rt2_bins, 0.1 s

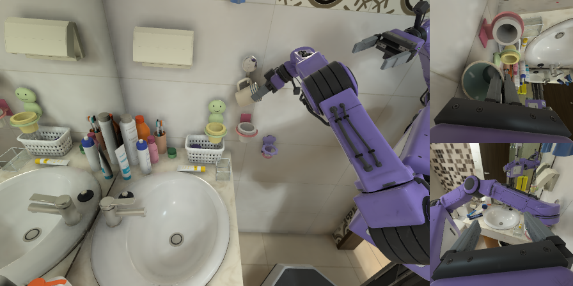R 305 -160 550, 41 86 -29, 91 -38 17, 94. L 607 -67 333, 55 33 -76, -48 88 3, 10. Camera 185 623 684, 53 -59 -61, -71 -70 7

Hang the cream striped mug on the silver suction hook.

0 128 128 128 128 128 128 0 128 128 128 128 128 128 255
